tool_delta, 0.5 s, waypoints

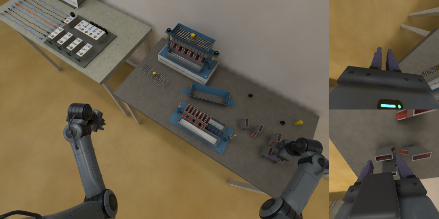R 612 858 81, 0 100 0, 56 0 83, 68. L -332 760 202, 0 100 0, 17 0 99, 17. Base. Camera 966, 0 93 36, 100 0 0

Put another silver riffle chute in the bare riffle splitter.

R500500542500500500500 L500500500 B500500500
